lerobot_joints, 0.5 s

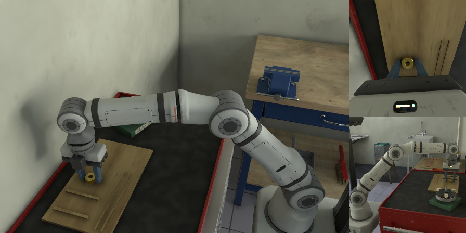R joints -19 37 57 0 86 -74, 663 212 24, 0 -1 -100, -100 -5 0, 40. Torso joints 327. Base. Camera 272 709 708, 21 -75 -62, -96 -28 0
{"j1.pos": -19.4, "j2.pos": 36.5, "j3.pos": 57.5, "j4.pos": -0.3, "j5.pos": 86.3, "j6.pos": -73.7, "grip.pos": 36, "t1.pos": 326.9, "forward.pos": 0.0, "left.pos": 0.0, "turn_left.pos": 0.0}

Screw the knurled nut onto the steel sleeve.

{"j1.pos": -19.4, "j2.pos": 36.4, "j3.pos": 56.8, "j4.pos": -0.3, "j5.pos": 87.1, "j6.pos": -74.3, "grip.pos": 22, "t1.pos": 327.0, "forward.pos": -0.2, "left.pos": 0.1, "turn_left.pos": 0.0}
